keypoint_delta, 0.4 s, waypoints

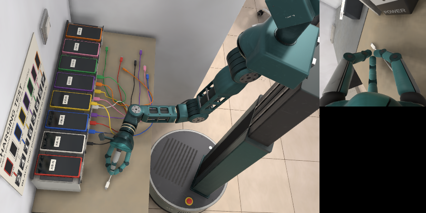R 14 1189 348, -26 53 -81, 17 85 51, 6, tips 0 -12 153, 10 6 152, -10 6 152. Base. Camera 1228, 15 87 47, 99 -17 0

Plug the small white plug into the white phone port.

R498506494499495497500503502t500500500i500500500m500500500 B500500500
